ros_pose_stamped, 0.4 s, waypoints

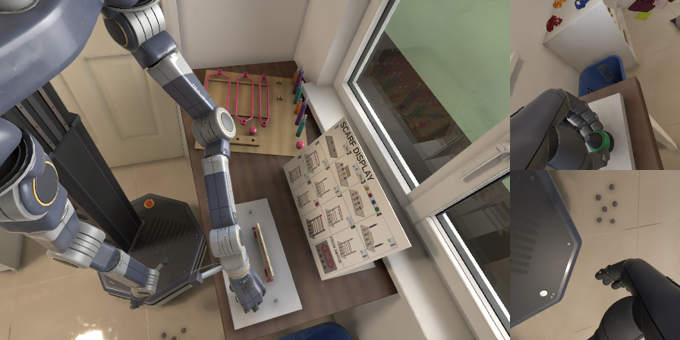R 66 -225 464, -81 12 -58, 50 -38 -78, 96, tips 15 -12 123, 21 106 124, 4 106 125, -13 107 122, -28 104 102. L 464 -209 784, -2 4 -100, -75 67 4, 21, tips 15 -28 124, 21 -65 125, 4 -65 125, -12 -60 122, -28 -61 109. Base. Camera 425 -333 1656, -1 53 -85, 97 22 12
right_pose: {position: {x: 0.0661, y: -0.2247, z: 0.4637}, orientation: {x: -0.753, y: -0.471, z: 0.350, w: 0.297}}
right_gripper: {position: 0.0960}
right_thumb: {thumb_x: 0.0150, thumb_y: -0.0121, thumb_z: 0.1231}
right_index: {index_x: 0.0211, index_y: 0.1057, index_z: 0.1242}
right_middle: {middle_x: 0.0040, middle_y: 0.1063, middle_z: 0.1253}
right_ring: {ring_x: -0.0125, ring_y: 0.1067, ring_z: 0.1216}
right_little: {little_x: -0.0282, little_y: 0.1044, little_z: 0.1022}
left_pose: {position: {x: 0.4637, y: -0.2091, z: 0.7839}, orientation: {x: 0.408, y: -0.913, z: -0.020, w: 0.002}}
left_gripper: {position: 0.0215}
left_thumb: {thumb_x: 0.0150, thumb_y: -0.0281, thumb_z: 0.1241}
left_index: {index_x: 0.0207, index_y: -0.0646, index_z: 0.1251}
left_middle: {middle_x: 0.0035, middle_y: -0.0646, middle_z: 0.1252}
left_ring: {ring_x: -0.0124, ring_y: -0.0596, ring_z: 0.1220}
left_little: {little_x: -0.0278, little_y: -0.0614, little_z: 0.1094}
base: {forward: 0.0000, left: 0.0000, turn_left: 0.000}

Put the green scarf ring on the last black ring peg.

right_pose: {position: {x: 0.0662, y: -0.2247, z: 0.4636}, orientation: {x: -0.754, y: -0.470, z: 0.351, w: 0.296}}
right_thumb: {thumb_x: 0.0149, thumb_y: -0.0120, thumb_z: 0.1231}
left_pose: {position: {x: 0.4634, y: -0.2091, z: 0.7833}, orientation: {x: 0.408, y: -0.913, z: -0.021, w: 0.002}}
left_gripper: {position: 0.0268}
left_thumb: {thumb_x: 0.0150, thumb_y: -0.0247, thumb_z: 0.1244}
left_index: {index_x: 0.0209, index_y: -0.0676, index_z: 0.1252}
left_middle: {middle_x: 0.0033, middle_y: -0.0679, middle_z: 0.1253}
left_ring: {ring_x: -0.0124, ring_y: -0.0632, ring_z: 0.1220}
left_little: {little_x: -0.0278, little_y: -0.0649, little_z: 0.1094}
base: {forward: -0.0001, left: 0.0000, turn_left: 0.000}
